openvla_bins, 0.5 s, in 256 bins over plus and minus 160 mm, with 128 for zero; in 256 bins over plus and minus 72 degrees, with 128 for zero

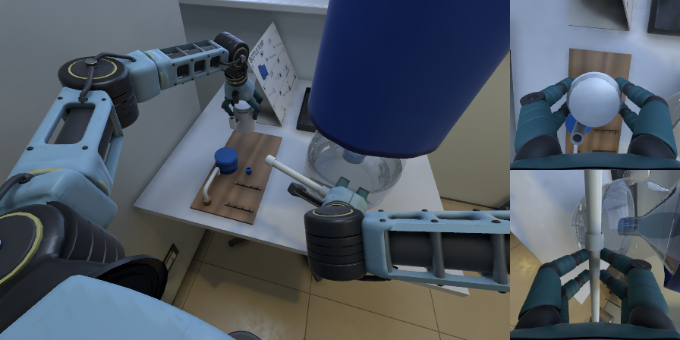R 176 65 471, 38 -7 92, 44 -86 -25, 8, tips 18 -13 129, 19 11 130, -19 11 130, -19 -13 130. L -34 -193 752, 11 41 91, 98 13 -17, 51, tips 19 33 130, 19 -35 131, -19 -38 131, -19 37 131. Base. Head 35 48. Camera 1312, 0 -67 -75

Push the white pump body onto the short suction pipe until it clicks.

113 212 156 120 104 180 0 128 128 128 128 128 128 128 128 128 128 128 128 147 138 39 101 168 141 83 128 128 128 128 128 128 128 128 128 128 128 128 128 128 128 128 128
